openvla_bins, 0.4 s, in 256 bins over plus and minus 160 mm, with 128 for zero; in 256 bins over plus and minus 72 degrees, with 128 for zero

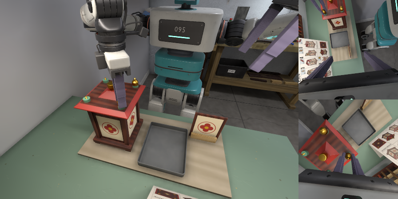R -91 4 442, -1 79 62, 39 57 -72, 25. L 280 -122 385, -30 69 66, 29 -59 75, 128. Base. Camera 552, 1 -78 -62

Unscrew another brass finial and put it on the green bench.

128 126 127 129 57 71 38 128 128 128 128 128 128 255 128 128 128
